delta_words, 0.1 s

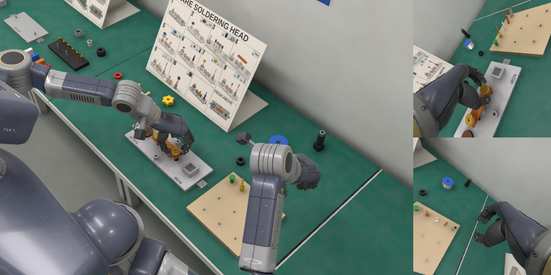R 194 905 653, 0 100 0, 74 0 67, 30, tips 15 24 124, 24 69 125, 6 69 125, -10 40 66, -22 39 59. L -95 1040 887, 0 100 0, -99 0 -11, 31, tips 15 -24 124, 24 -70 126, 6 -70 126, -10 -40 66, -21 -38 59. Base. Camera 1097, 0 74 67, 100 0 0

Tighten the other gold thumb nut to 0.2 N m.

R right 0 open 1t499500500i500501500m500501500r500500500l500500500 L right 1 ccw 18 open 1t500501500i501500500m500500500r500500499l501500499 B500500500
